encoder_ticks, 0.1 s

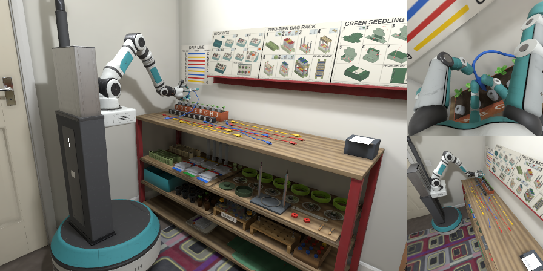R joints -17 38 106 -148 48 -23, 806 142 940, 98 -10 -16, -17 -8 -98, 22, tips 0 -19 132, 111 -36 131, 11 15 133, -12 15 132, -113 -37 129. Torso joints 562. Base. Camera -623 -1312 1173, 71 65 -27, 68 -74 2
1849,2478,3249,360,2596,1784,22,0,-19,132,111,-36,131,11,15,133,-12,15,132,-113,-37,129,562,0,0,2048

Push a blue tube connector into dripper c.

1851,2492,3238,353,2604,1790,18,0,-18,133,114,-37,128,-15,7,110,15,17,120,-113,-36,129,562,0,0,2048
